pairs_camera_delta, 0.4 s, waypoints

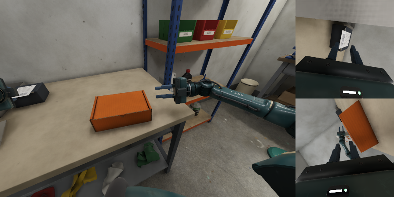R 47 -28 470, -99 9 5, 10 95 29, 28. L -585 -18 438, -61 -6 79, -19 -96 -21, 36. Base. Camera 1214, 0 -80 -60

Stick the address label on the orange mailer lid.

R: position x=+0 y=+0 z=+0 | L: position x=-19 y=+3 z=+39 rotation rx=+0.4 ry=+0.0 rz=+0.1 | base forward=+0 left=+0 turn_left=+0.0
